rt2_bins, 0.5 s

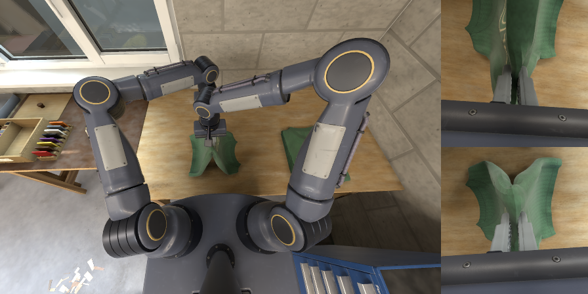R 374 20 1021, 0 0 -100, -4 100 0, 8. L 518 24 1021, 0 -1 -100, -5 100 -1, 7. Base. Head -2 61. Camera 39 -2 1585, 48 -2 -88, -4 -100 0

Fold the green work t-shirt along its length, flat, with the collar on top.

0 128 128 163 128 128 128 242 128 129 163 128 128 128 244 128 128 128 128 128
